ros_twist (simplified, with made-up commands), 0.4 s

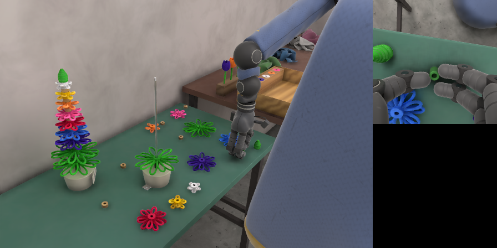R 511 -234 9, -1 0 -100, -31 95 0, 7, tips 0 -18 159, 15 14 160, -15 10 160. Camera -119 553 674, 67 -56 -49, -63 -78 3

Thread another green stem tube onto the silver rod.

twist: {linear: {x: 0.000, y: 0.000, z: 0.000}, angular: {x: 0.00, y: 0.00, z: 0.00}}
gripper: {position: 0.000}
thumb: {thumb_x: 0.000, thumb_y: 0.010, thumb_z: -0.006}
index: {index_x: 0.000, index_y: -0.008, index_z: -0.004}
middle: {middle_x: 0.000, middle_y: -0.010, middle_z: -0.002}
